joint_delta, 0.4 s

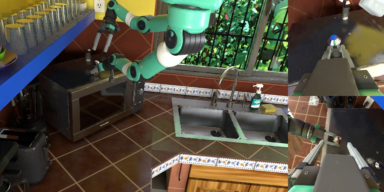R joints 20 67 42 -145 113 107, 510 -249 451, 7 54 -84, 92 -37 -16, 80. L joints -42 43 46 -15 -33 18, 519 -220 329, 71 -45 -54, -54 -84 -1, 33. Torso joints 623. Base. Camera -118 1022 908, 24 -86 -46, -95 -31 9

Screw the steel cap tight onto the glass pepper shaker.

L500499501500500500521 B500500500
